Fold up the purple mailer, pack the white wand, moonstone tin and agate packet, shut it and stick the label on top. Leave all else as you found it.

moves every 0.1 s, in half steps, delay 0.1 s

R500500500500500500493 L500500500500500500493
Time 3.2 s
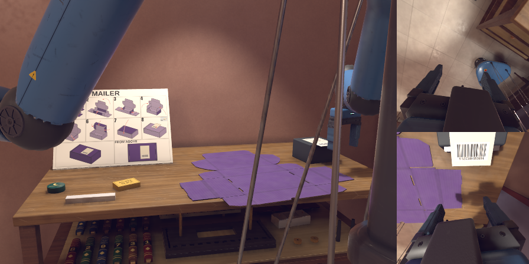C512 R620570529500600500589500547094e600518452 L371556396500600500589500546094e444517371

R487498491502500501500 L515500506502500501500
R466494475505500504481 L541502515506500502481
R444492459508500506500 L567504524510500503500
R426490446511500508484 L586504531512500504477
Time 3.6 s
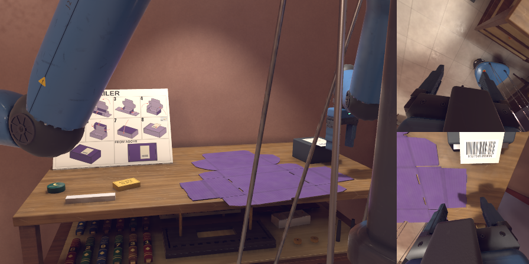C512 R615570526498600502589500546075e599520448 L377556399499600503589500546080e448519371

R418488440511500508500 L596504535514502505500
R415488440511500508488 L597504536514502505488
R414490442511500508500 L599504538514500505500
R415490440511498508489 L598506539514500505489
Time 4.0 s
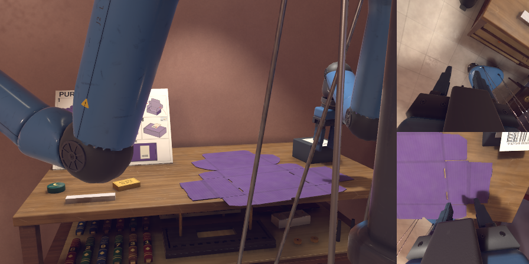C512 R597567512493599512589501546052e592528431 L398557407495599513589499546052e465527367

R415490440513498509500 L596506538515500503500
R417490441513500509488 L597506536515500503488
R415488440510500510500 L597504536515502503500
R415488440510500510489 L597504536514502505488
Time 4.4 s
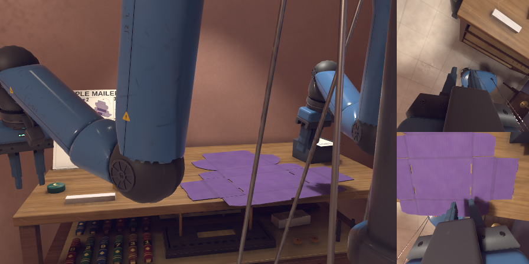C512 R578565499487597521588502547029e588532413 L419558415491597523589498546029e483532361

R414488442513500509500 L596504538514500505500
R414488442513500509490 L598504539515500503491
R415488440511498508500 L598504539515500503500
R417488441510498510494 L596506538514502505494
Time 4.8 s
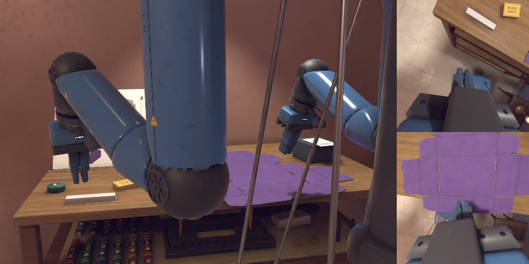C512 R559562486481593530588503547006e590532397 L441559424487593533589496545006e497532350

R428490450510500510500 L584504531512502504500
R444494461510500507500 L564502524510500503500
R464496478 L538502516507500500500
R485498494 L514502508
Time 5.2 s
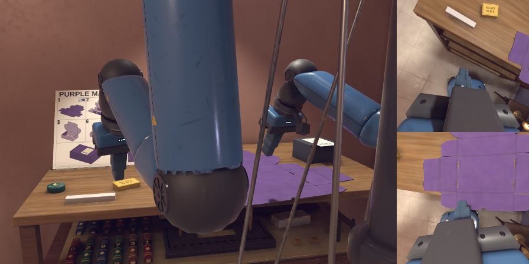C512 R545560475476590537588504548000e597530388 L458560430484590540589496545000e501530338

hold
hold
hold
B501496498
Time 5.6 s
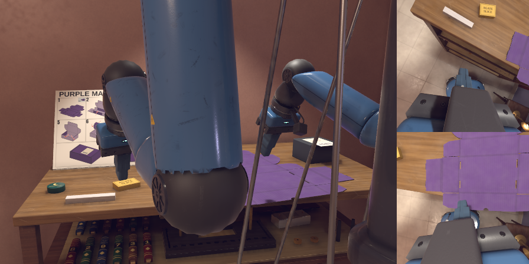C512 R544560475475590536588504548000e598530388 L458560431485590541590495544000e501530337

B503487494
B506474488
B509461483
B511451479
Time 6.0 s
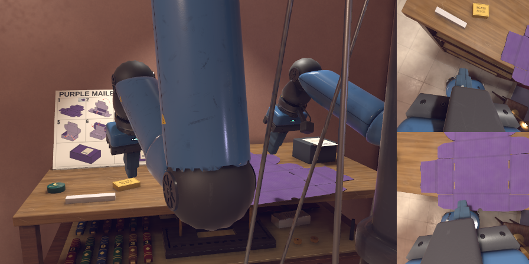C512 R552559479477590538589504546000e602530391 L465560437486590542591494542000e504530342

B512445476
B512443474
B512443474
B511447476
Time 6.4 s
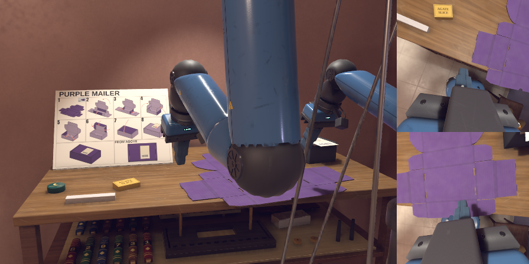C512 R582560497479590538592505539000e623530402 L492560461489590542594495535000e522530360

B510454479
B508464483
B506475488
B503488494
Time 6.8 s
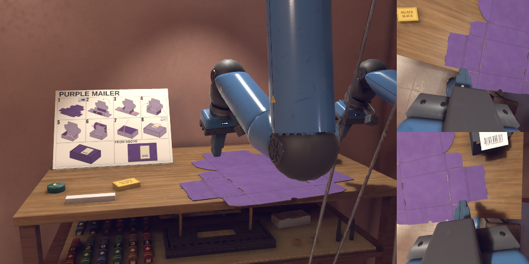C512 R606560506481590540594505533000e642530411 L514560476491590543596496529000e538530376

hold
R490496493
hold
hold
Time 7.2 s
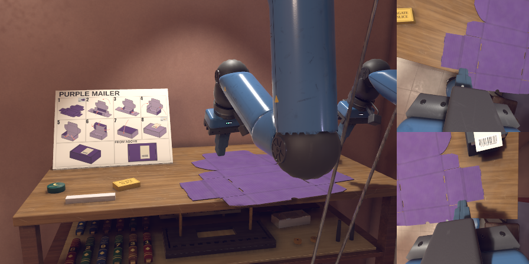C512 R606560506482590540594504533000e645530412 L514560477492590543596495529000e541530378

hold
hold
hold
hold
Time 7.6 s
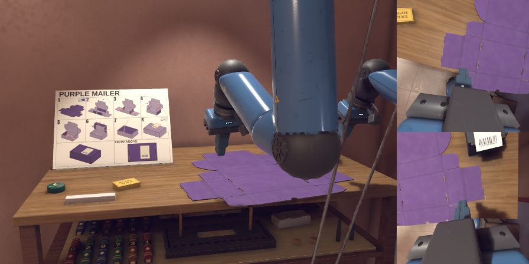C512 R607560507482590540594505533000e645530412 L515560477492590543596495529000e541530378

hold
R492500497 L494502501
R474510501496500502500 L493510520494500498500
R454520506490498503500 L489522542490500497500
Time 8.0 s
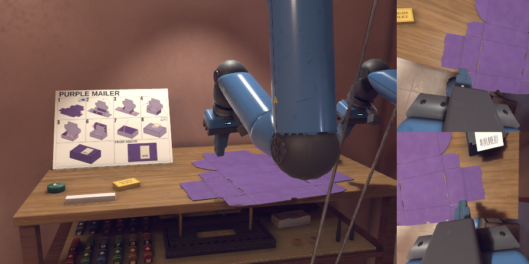C512 R605560506482590540594505533000e645530412 L514560477492590543596495529000e541530378

R430530511485496504500 L480532565485500497500
R410538511482496507500 L472540576479500495500
R402540508482496507500 L469540579479500495500
R404538506481496506500 L470540578479500495500
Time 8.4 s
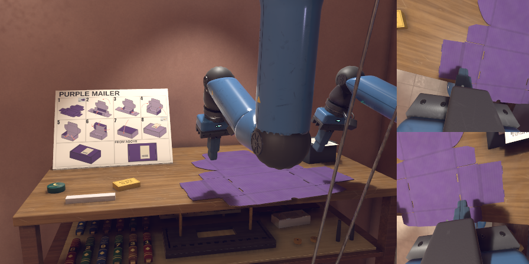C512 R589567508477593529593512534000e642532423 L509568492495595531595495529000e535532397

R411538507484494505500 L471540573479500495500
R421540507486490505500 L474540570481500496500
R435544507489484502500 L479542559482500497500
R445546507492480501500 L480544547482500497500
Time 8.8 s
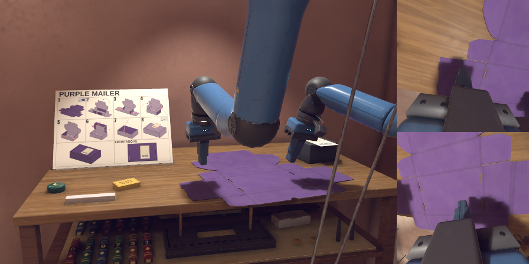C512 R570576510474595516591519538000e634532436 L503577508499599515595497530000e528529421

R454548509493478500500 L482546539484500495500
R461546509497478498500 L484544533485500497500
R471536506498482499500 L486536522488500499500
R479528502498488499500 L492524514493500500500
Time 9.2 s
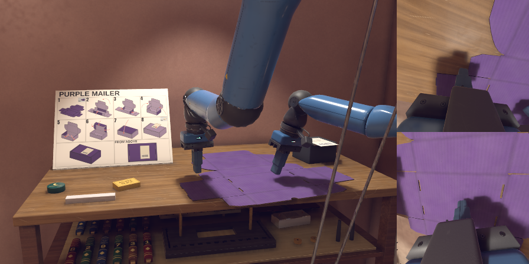C512 R560587512473596508584519551000e627531444 L499587517502600503595498530000e523522437

R489528502498494499500 L496512505
R497532500
R500522500
hold
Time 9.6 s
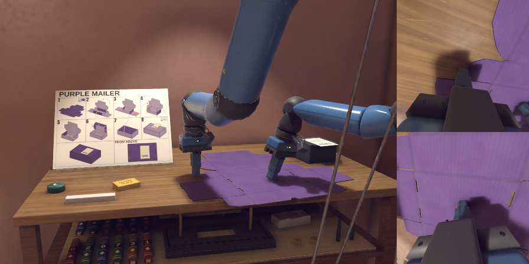C512 R558591512473596506582520554000e624529447 L499589517501600501595498530000e521519442

hold
hold
R501522498500500500500
hold
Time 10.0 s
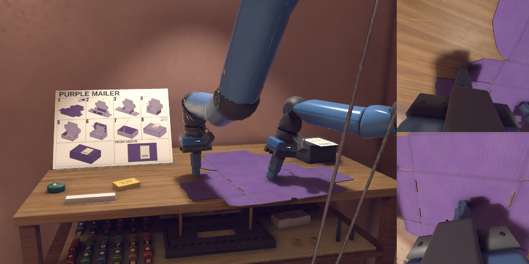C512 R558591512473596506582520554000e624529447 L498590517501600501595498530000e521519442

L498502506
hold
L497502508
L498502506
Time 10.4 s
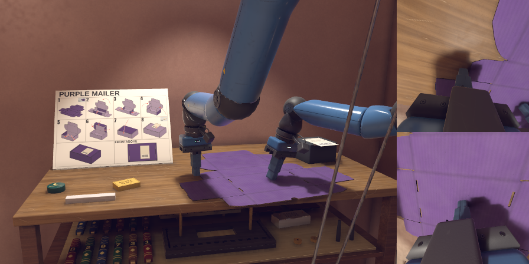C512 R558591512473596506581520555000e624530447 L498590518501600501595498530000e521519442

hold
hold
R498526499 L499512504
R497530498 L501520508
L507516510
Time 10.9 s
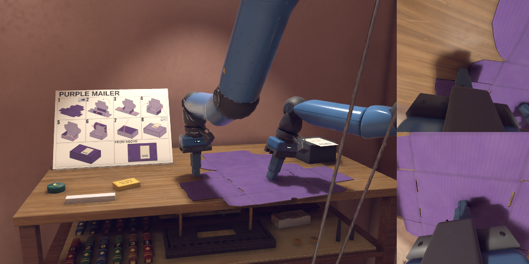C512 R558591512473596506581520555000e624530447 L499590518501600501595498530000e521518443

L510508510498502499500
L509504509
L504500508
L507486508
